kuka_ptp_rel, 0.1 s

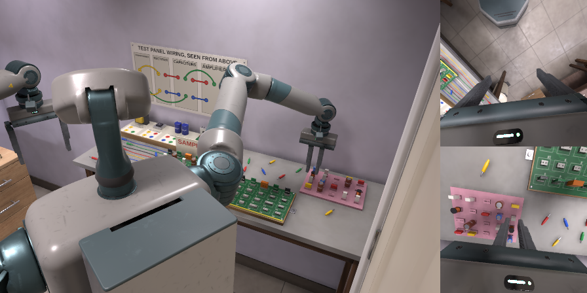R joints 108 40 100 89 75 69 118, 209 -820 77, 0 0 -100, 89 45 0, 24. L joints 104 17 -87 86 -77 97 -110, 623 28 254, 0 0 -100, 0 100 0, 128. Torso joints 647. Base. Camera -440 150 837, 68 -53 -51, -61 -80 2

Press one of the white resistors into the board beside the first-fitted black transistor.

; hold
